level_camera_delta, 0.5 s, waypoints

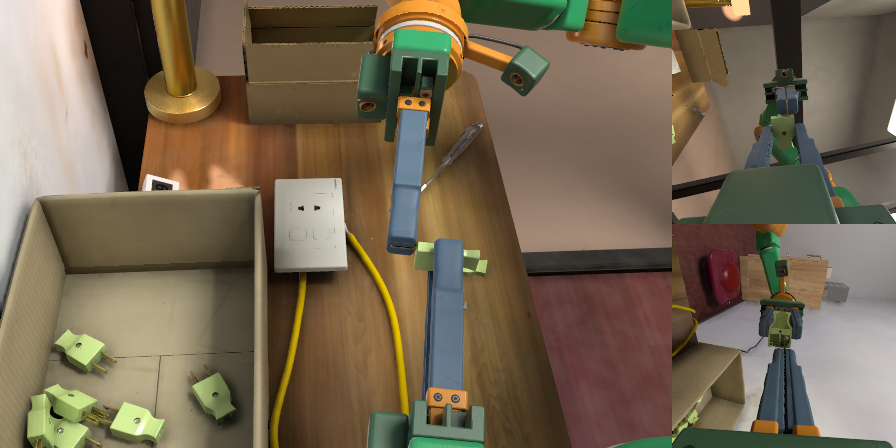R 48 402 346, -12 19 -97, -1 -98 -19, 0. L 74 414 321, 9 -19 98, 0 -98 -19, 25. Camera 642, 1 75 66, 100 -1 0

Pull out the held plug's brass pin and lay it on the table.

R503492539500500499499 L500500500500500500475
